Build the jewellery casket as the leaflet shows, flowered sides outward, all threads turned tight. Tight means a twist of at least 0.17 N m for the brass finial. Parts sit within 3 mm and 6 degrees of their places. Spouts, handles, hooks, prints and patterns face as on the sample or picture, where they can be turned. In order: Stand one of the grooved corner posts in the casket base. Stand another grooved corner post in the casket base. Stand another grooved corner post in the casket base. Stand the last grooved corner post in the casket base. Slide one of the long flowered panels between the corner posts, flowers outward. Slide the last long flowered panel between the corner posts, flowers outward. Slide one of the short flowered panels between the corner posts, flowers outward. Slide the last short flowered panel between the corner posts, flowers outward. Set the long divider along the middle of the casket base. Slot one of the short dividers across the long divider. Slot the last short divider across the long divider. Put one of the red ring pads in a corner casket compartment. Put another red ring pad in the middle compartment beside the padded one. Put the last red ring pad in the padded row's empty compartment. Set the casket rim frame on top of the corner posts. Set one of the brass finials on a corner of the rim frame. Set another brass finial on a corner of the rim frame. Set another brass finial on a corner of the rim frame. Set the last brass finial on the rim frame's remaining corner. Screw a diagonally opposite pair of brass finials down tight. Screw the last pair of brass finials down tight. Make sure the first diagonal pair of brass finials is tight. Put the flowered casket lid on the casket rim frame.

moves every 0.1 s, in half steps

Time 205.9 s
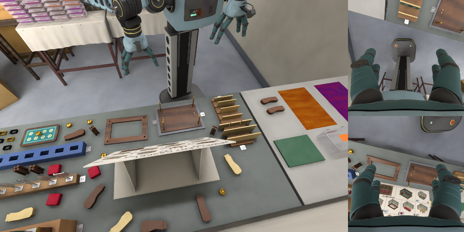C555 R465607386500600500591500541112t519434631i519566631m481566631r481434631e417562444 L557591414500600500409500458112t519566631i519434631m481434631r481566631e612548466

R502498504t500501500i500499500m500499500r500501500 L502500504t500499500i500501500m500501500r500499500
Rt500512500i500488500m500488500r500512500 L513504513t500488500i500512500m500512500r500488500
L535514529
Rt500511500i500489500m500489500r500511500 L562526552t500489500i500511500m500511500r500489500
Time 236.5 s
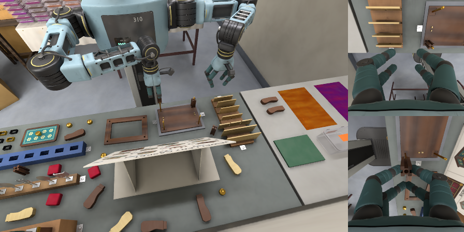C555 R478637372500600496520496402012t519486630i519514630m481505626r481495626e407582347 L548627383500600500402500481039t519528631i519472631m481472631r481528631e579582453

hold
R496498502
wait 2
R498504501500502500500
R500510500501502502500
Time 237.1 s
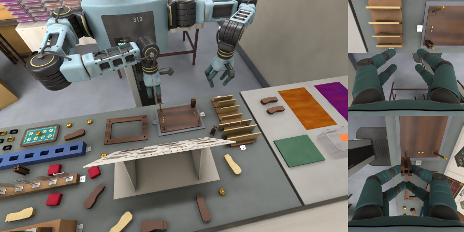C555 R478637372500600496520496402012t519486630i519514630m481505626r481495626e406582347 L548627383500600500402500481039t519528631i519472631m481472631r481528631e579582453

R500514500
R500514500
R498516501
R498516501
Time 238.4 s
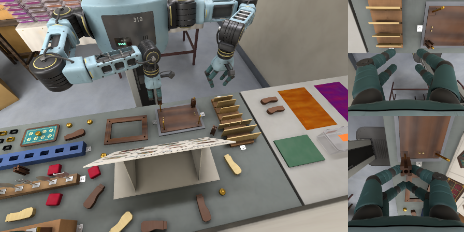C555 R479640372499600496520496402011t519486630i519514630m481505626r481495626e407584347 L549627383500600500402500481039t519528631i519472631m481472631r481528631e579582453

hold
hold
hold
R497506499
R497510499502498499500
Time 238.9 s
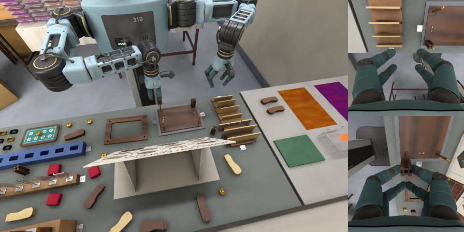C555 R479640372499600496520496402011t519486630i519514630m481505626r481495626e407584347 L549627383500600500402500481039t519528631i519472631m481472631r481528631e579582453

R497510499
hold
hold
hold
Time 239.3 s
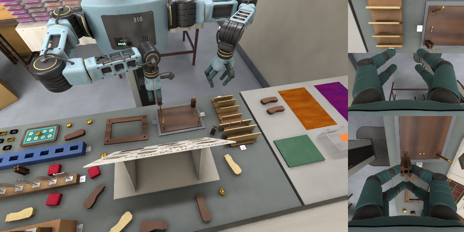C555 R479641371499600497521497402011t519486630i519514630m481505626r481495626e407585347 L549627383500600500402500481039t519528631i519472631m481472631r481528631e579582453

hold
hold
R498522501e500504500
R498544501e503512501
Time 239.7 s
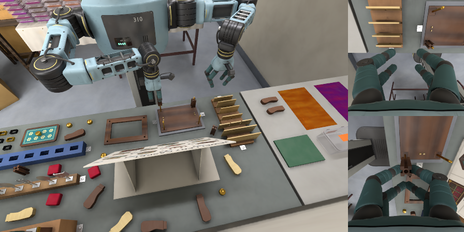C555 R479643372499600497520497402011t519486630i519514630m481505626r481495626e407585347 L548627383500600500402500481039t519528631i519472631m481472631r481528631e579582453

R499562503
R499564503
R496554502
R496540502
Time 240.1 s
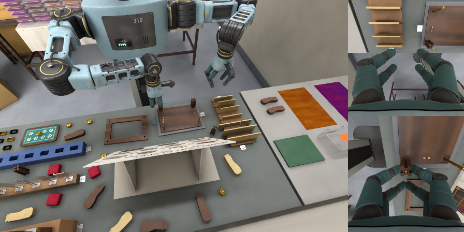C555 R479653372499600497520497402011t519486630i519514630m481505626r481495626e407589348 L549627383500600500402500481039t519528631i519472631m481472631r481528631e579583453

R496528502
R498520501
hold
hold
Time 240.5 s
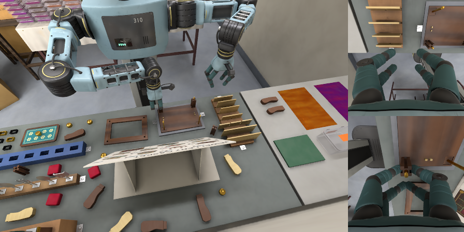C555 R479657372499600497520497402011t519486630i519514630m481505626r481495626e407591348 L549627383500600500402500481039t519528631i519472631m481472631r481528631e579583453

hold
R496502502t500520491i500467479m500479486r500521486
Rt500507498i500487495m500492496r500508496
Rt500499500i500501500m500501500r500499500
R499496503t500497500i500503500m500503500r500497500
R498476501t500495500i500504500m500505500r500495500
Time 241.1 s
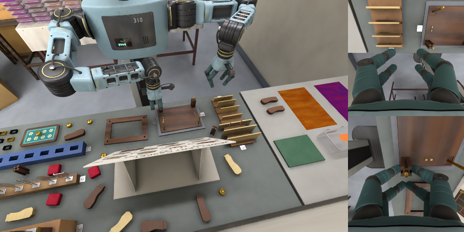C555 R479657372500600497520497402016t519484630i519517630m481507627r481493627e407591348 L548627383500600500402500481039t519528631i519472631m481472631r481528631e579583453

R498454501t500491500i500508500m500512502r500488502
R498440501504500500500m500513503r500487503
R498440501506500499500m500512504r500488504
R498458501t500499501m500508503
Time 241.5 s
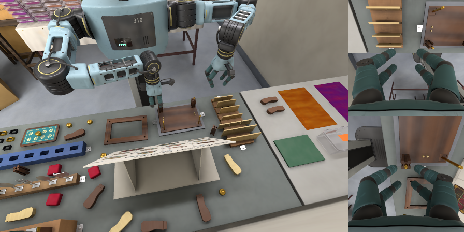C555 R479648372500600499520499402032t519475630i519524630m481519629r481481629e406588348 L548627383500600500402500481039t519528631i519472631m481472631r481528631e579583453

R498478501i500501501r500495502
hold
Rm500502500r500498500
hold
hold
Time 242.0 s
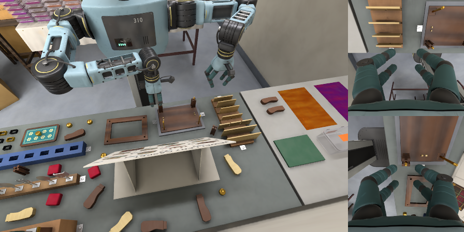C555 R479646372500600500521500402033t519476631i519525631m481524631r481476631e406587347 L549627383500600500402500481039t519528631i519472631m481472631r481528631e579583453

R489476496500496500500
R476452488500492500500
R446440469497480499500e443466493
R415446451497468499500e408464495
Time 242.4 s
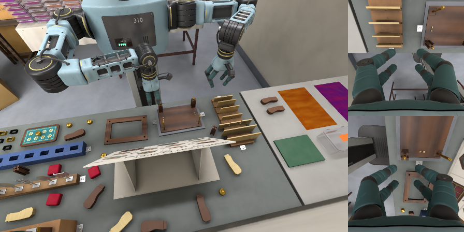C555 R475640369500600499525499403033t519476631i519525631m481525631r481476631e402584347 L549627383500600500402500481039t519528631i519472631m481472631r481528631e579583453

R390462437495458498500
R376478428496452500500
R369490423494448501500
R368498421494446501500
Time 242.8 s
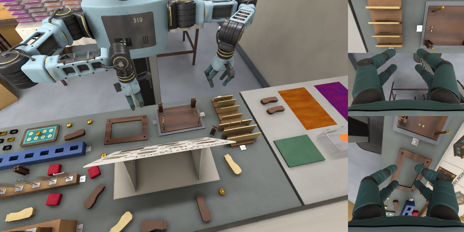C555 R456634357502600497550496413033t519476631i519525631m481525631r481476631e379581348 L548627383500600500402500481039t519528631i519472631m481472631r481528631e579582453

R368502421494446501500
R367504422492448502500
R367504422493448504500
R367504422493448504500
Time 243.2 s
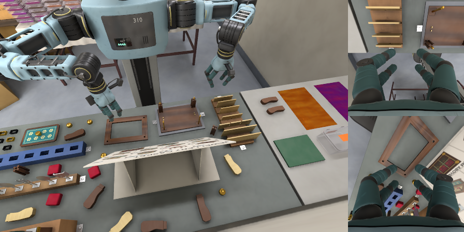C555 R434635343504600494574493433033t519476631i519525631m481525631r481476631e356582359 L548627383500600500402500481039t519528631i519472631m481472631r481528631e579583453

R367504422493448504500e411496576
R366504420491448504500e424494576
R366504420491448504500
R366506420491448504500
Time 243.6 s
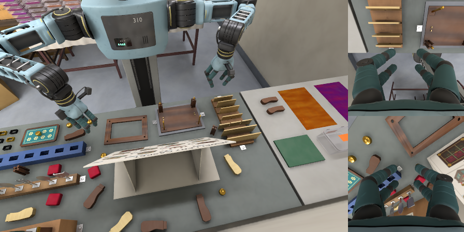C555 R412635329505599491591492459033t519476631i519525631m481525631r481476631e342581372 L548627383500600500402500481039t519528631i519472631m481472631r481528631e579582453

R367506422491448504500
R368506421491448504500
R368504421489448505500
R367504419490448507500
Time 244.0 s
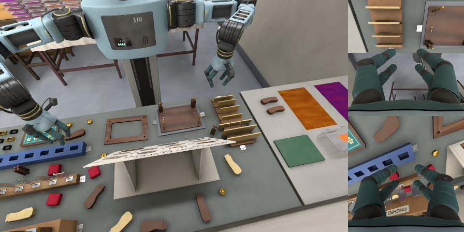C555 R390636316507599488599492489033t519476631i519525631m481525631r481476631e336581380 L548627383500600500402500481039t519528631i519472631m481472631r481528631e579582453

R366504420490448507500
R367506422490448507500
R367508422488448508500
R369514423488450508500
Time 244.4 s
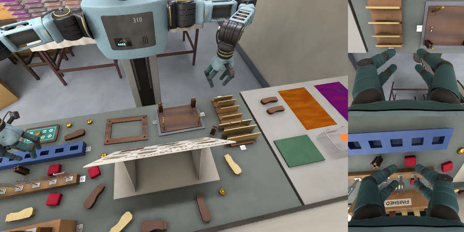C555 R367637301508599486598495520033t519476631i519525631m481525631r481476631e336582381 L548627383500600500402500481039t519528631i519472631m481472631r481528631e579582453

R385532432490456507500e514502475
R408554446492464506500
R441562467494478505500
R470560484496488504500
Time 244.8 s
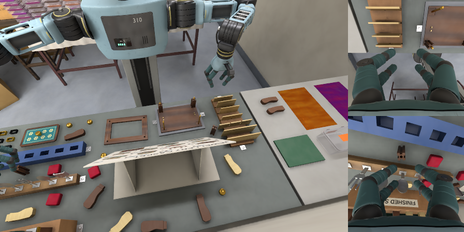C555 R351644291510598483591498542033t519476631i519525631m481525631r481476631e339583377 L548627383500600500402500481039t519528631i519472631m481472631r481528631e579583453

R489540496
R496520500
hold
hold
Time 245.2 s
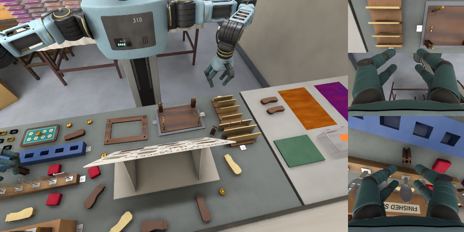C555 R349650290509598483590500543033t519476631i519525631m481525631r481476631e339585376 L548627383500600500402500481039t519528631i519472631m481472631r481528631e579583453

R501500502
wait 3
R504498503
hold
hold
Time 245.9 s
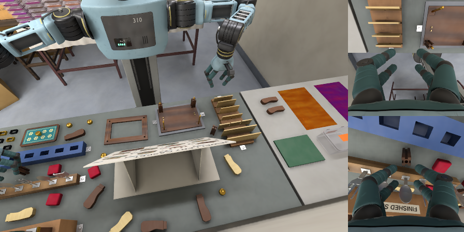C555 R350650290509598483590500543033t519476631i519525631m481525631r481476631e339585376 L548627383500600500402500481039t519528631i519472631m481472631r481528631e579583453

hold
R501498502
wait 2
R500514504
R501528506
R500538504
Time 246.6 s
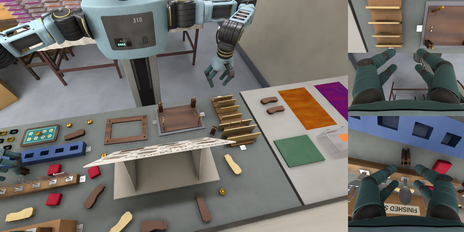C555 R350652291509598482590500543033t519476631i519525631m481525631r481476631e339585376 L548627383500600500402500481039t519528631i519472631m481472631r481528631e579583453

R500536504t500506500i500493500m500494500r500506500
R499526503i500489500m500489500r500510500
R499514503t500506500i500494500m500493500r500505500
Rt500506500i500494500m500495500r500505500
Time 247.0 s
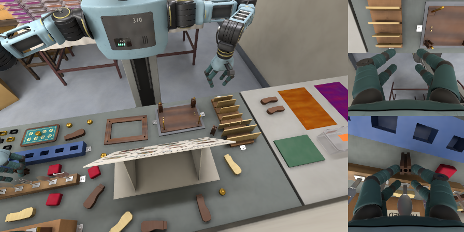C555 R350657291509598483590500543019t519481631i519517631m481517631r481482631e340587375 L548627383500600500402500481039t519528631i519472631m481472631r481528631e579583453

Rt500504499i500494498m500495499r500505499
Rt500513495i500479491m500481492r500520492
Rt500520490i500469483m500471484r500529484
R501494502t500517492i500473487m500479489r500521489
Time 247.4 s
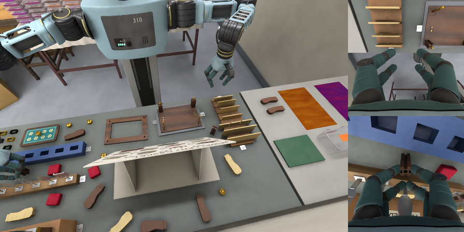C555 R350657291509598483590500543013t519485630i519514631m481505627r481494627e340587375 L548627383500600500402500481039t519528631i519472631m481472631r481528631e579583453

R501486502t500515494i500476489m500487494r500513494
R499468503t500511496i500481492m500492497r500508497
R499454503t500506498i500489496m500499500r500500501
R502460504m500501500
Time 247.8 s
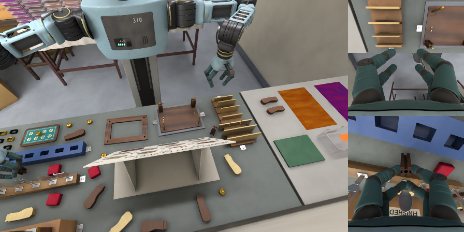C555 R350653291509598482590500543013t519485630i519515631m481506628r481494628e339586376 L548627383500600500402500481039t519528631i519472631m481472631r481528631e579583453

Rt500505499i500490497m500501500r500499500
R501490502t500505499i500491497m500501500r500499500
Rt500505499
Ri500492497m500501500r500499500
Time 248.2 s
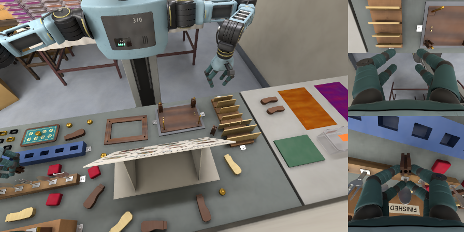C555 R350650291509598482590500543015t519484631i519515631m481508628r481492629e339585376 L548627383500600500402500481039t519528631i519472631m481472631r481528631e579583453

Rt500505499m500501501r500498501
R501484502t500508497i500488496m500497499r500503499
R504456503t500513495i500481492m500490495r500510495
R518428509t500515493i500478489m500487493r500514493
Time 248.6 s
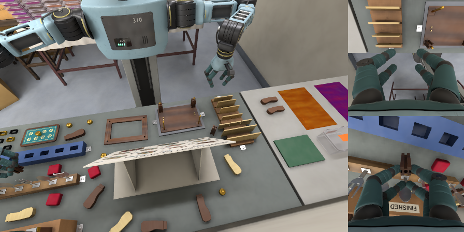C555 R350648291509598483590500543014t519485631i519515631m481506628r481493628e339584377 L548627383500600500402500481039t519528631i519472631m481472631r481528631e579583453

R543410519498502501500t500514494i500477489
R576416531500504500500t500515494i500475488m500487493r500513493
R610440541500506500500t500517492i500471484m500483490r500517490
R634464549502508499500t500520490i500467481m500479487r500520487e498488501
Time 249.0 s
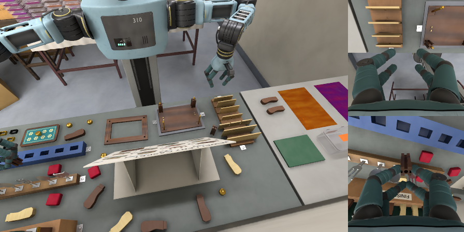C555 R361634295508598482591500541013t519486630i519515631m481505627r481494628e337582379 L548627383500600500402500481039t519528631i519472631m481472631r481528631e579583453

R648480553502508499500t500523488i500464477m500476484r500524484e504492489
R650486557502508499500t500525487i500461474m500473481r500527481e511494481
R650486557501506497500t500527484i500458469m500471477r500530477e519496470
R650486557501506497500e529496463
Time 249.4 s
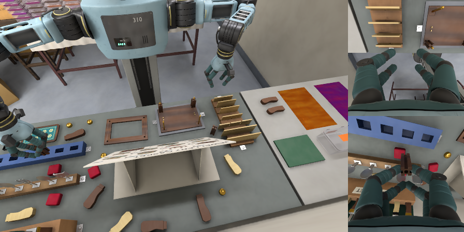C555 R385631304507598481593501537012t519486630i519514631m481505627r481495627e338580377 L548627383500600500402500481039t519528631i519472631m481472631r481528631e579582453

R650486557501506497500t500527485e539494449
R650488557502508499500t500526485e545490444
R650488557502508499500
R650486557502508499500
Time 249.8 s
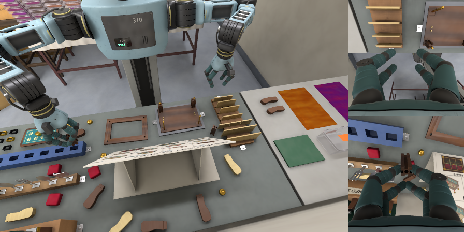C555 R411629313506598481595501533011t519487630i519514631m481504627r481495627e346579368 L548627383500600500402500481039t519528631i519472631m481472631r481528631e579582453

R650486557501506497500
R650486557501506497500
R648486558501506497500
R647486556501508497500e613488439
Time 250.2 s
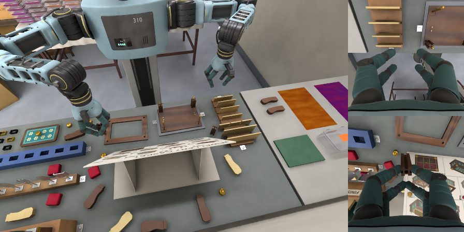C555 R436627322505598481596501529011t519487630i519514631m481504627r481495627e361578356 L548627383500600500402500481039t519528631i519472631m481472631r481528631e579582453

R647486556501508497500e623484447
R647486556501508497500e630482457
R647488556499508498500e640484467
R647488556499506498500e647486480
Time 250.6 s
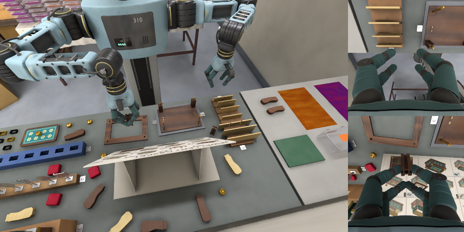C555 R462624331504598481597500524011t519487630i519514631m481504627r481495627e383575348 L548627383500600500402500481039t519528631i519472631m481472631r481528631e579582453

R647492556499506498500e648492492
R632512552501506497500e631502503
R607540543501506497500
R571560529
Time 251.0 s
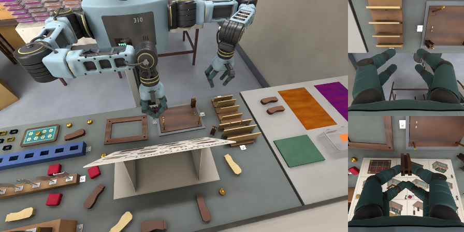C555 R485626340503598481598501520011t519487630i519514631m481504627r481495627e406574348 L549627383500600500402500481039t519528631i519472631m481472631r481528631e579582453

R535564516
R512550505
R501530502
R498512501t500524488i500460472m500473481r500527480
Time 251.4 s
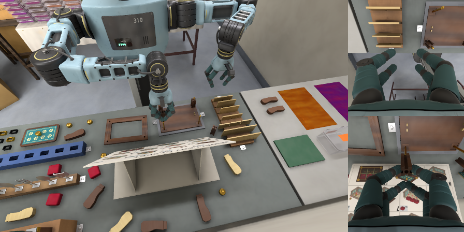C555 R490635342504598481598500519011t519487630i519514631m481504627r481495627e411579348 L548627383500600500402500481039t519528631i519472631m481472631r481528631e579583453

Rt500518492i500467480m500480488r500520487
Rt500512496i500475487m500488494r500512494
Rt500511496i500476488m500490495r500510495
hold
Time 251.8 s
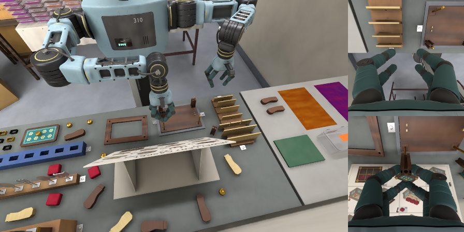C555 R490636342504598481598500519013t519485631i519514631m481505628r481494628e411579348 L549627383500600500402500481039t519528631i519472631m481472631r481528631e579583453

Rt500513495i500477488
R496498500
R494498501
hold
hold
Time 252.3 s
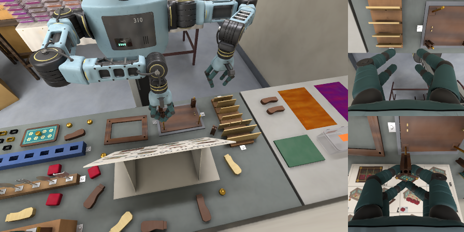C555 R489636342504598481598500519013t519485631i519514631m481505628r481494628e410579348 L549627383500600500402500481039t519528631i519472631m481472631r481528631e579583453

hold
hold
R498504501
R499510498
R499512498
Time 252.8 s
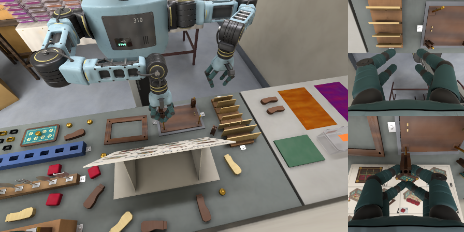C555 R489637341504598481598500519013t519485631i519514631m481505628r481494628e410579348 L549627383500600500402500481039t519528631i519472631m481472631r481528631e579583453

R500512500
R498514501
R496516502
R496512502
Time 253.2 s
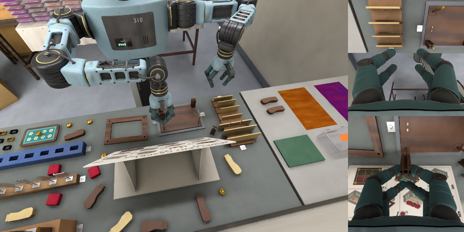C555 R489639341504598481598500519013t519485631i519514631m481505628r481494628e411581348 L549627383500600500402500481039t519528631i519472631m481472631r481528631e579583453

hold
hold
hold
R499522503
R499544503
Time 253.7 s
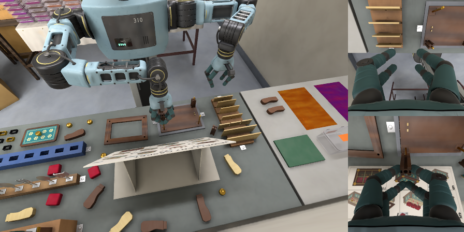C555 R489641341504598481598500519013t519485631i519514631m481505628r481494628e411582348 L548627383500600500402500481039t519528631i519472631m481472631r481528631e579583453

R496562502
R496564502
R496554502
R499542503e508512503
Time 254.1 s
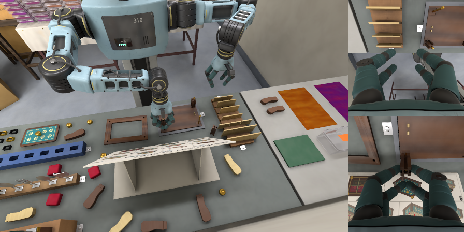C555 R489651341504598481598500519013t519485631i519514631m481505628r481494628e411587348 L549627383500600500402500481039t519528631i519472631m481472631r481528631e579583453

R498528501i500477489e505506502
R498520501
R496510502
hold
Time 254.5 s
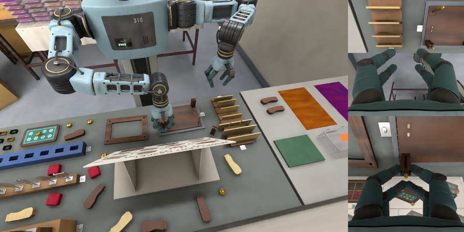C555 R489655341504598481598500519013t519485631i519514631m481505628r481494628e412588349 L549627383500600500402500481039t519528631i519472631m481472631r481528631e579583453

Rt500514494i500475487m500487493r500513493
Rt500517492i500471484m500483490r500517490
Rt500520491i500467480m500480487r500521487
Rt500522489i500464477m500476484r500524484
Rt500512495i500480491m500487493r500513493
R498502501t500499500i500501500m500501500r500499500
Rt500497500i500502500m500503500r500497500
Rt500496500i500504500m500504500r500496500
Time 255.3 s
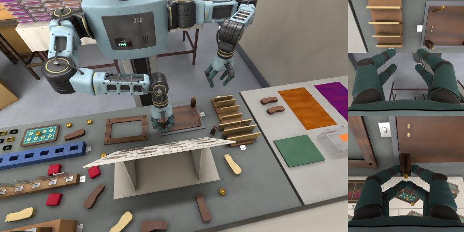C555 R489656341504598481598500519016t519483631i519516631m481507628r481493628e412588349 L548627383500600500402500481039t519528631i519472631m481472631r481528631e579583453

R499490503t500491500i500509500m500512501r500488501
R497472504501500502500t500491500i500509499m500514502r500487502
R498456501508500503500t500495501i500506500m500513503r500488503
R497448499518500504500t500499500m500508502r500492502
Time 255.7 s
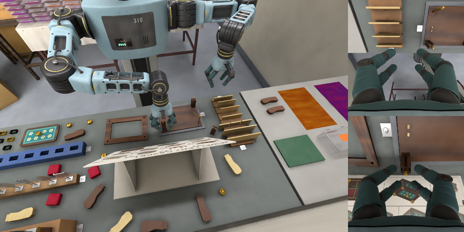C555 R489652341503598482598500519033t519475631i519524631m481519630r481481630e412587349 L549627383500600500402500481039t519528631i519472631m481472631r481528631e579583453

R499450498527500504500t500501500m500505501
R499460498530500505500m500503501
R498472501522500504500r500498500
R498484501513500503500
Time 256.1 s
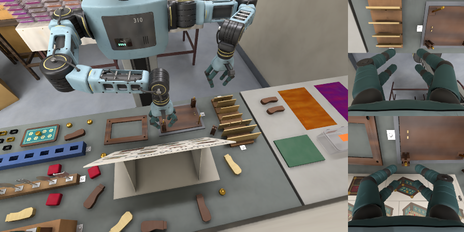C555 R489645341500600498598500519033t519475631i519525631m481524631r481476631e413585349 L549627383500600500402500481039t519528631i519472631m481472631r481528631e579583453

hold
hold
hold
R473490505 L497502490496482502500t500495500i500504501m500504501r500495500
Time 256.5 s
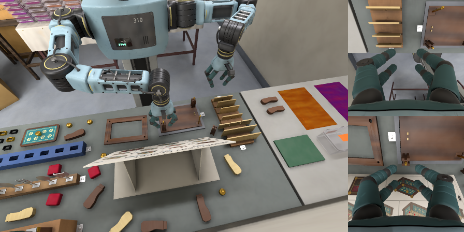C555 R489644341500600500598500519033t519475631i519525631m481525631r481475631e413585349 L548627383500600500402500481039t519528631i519472631m481472631r481528631e579583453

R447480506 L496508479493462504500
R412464508 L495514464490436507500t500495500i500504500m500504500r500495500
R388456509e395474488 L494520452488418511500t500496499i500505499m500505499r500494499
R369452512 L494524443485400514500t500490497i500515496m500515496r500485496
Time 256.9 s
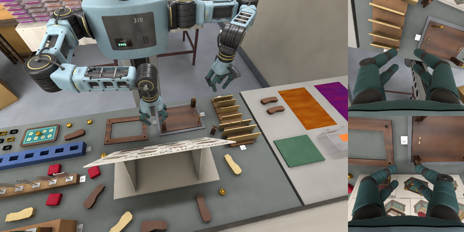C555 R478639342500600499598500519033t519475631i519525631m481525631r481475631e401583347 L548629378497600495413495452029t519522631i519477631m481477631r481522631e579582451

R361454514 L493528437485390519500t500499500i500501500m500501500r500499500
R355458515 L494528434485384523500t500502501r500503501
R353464516 L493530432487382527500
R352472514 L494530431488382530500
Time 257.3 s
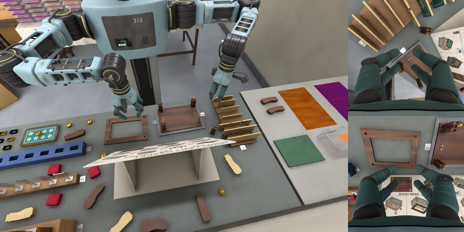C555 R454632344501600499598499519033t519475631i519525631m481525631r481475631e377580349 L547634366492598483462481409026t519521631i519479631m481479631r481520631e580581447

R351474515 L494530429488382535500t500501500r500502500
R351476515e371490574 L494528429490384538500
R351478515e374490588 L492528430493386544500e502498468
R351480515 L494530431495388547500e502498468
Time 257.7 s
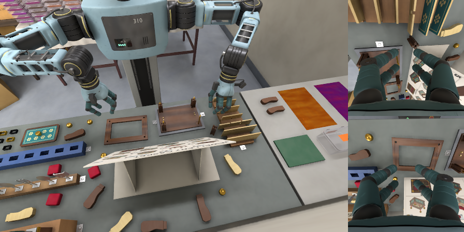C555 R429628346501600499598499519033t519475631i519525631m481525631r481475631e353579361 L546639353486595471533477409027t519522631i519478631m481478631r481522631e580582441

R352482517 L495530433496390549500e503496465
R352488517 L494528440497402547500e502500468
R352492517 L496526448498416541500e501502470
R357498514 L497528463497440530500e501504475
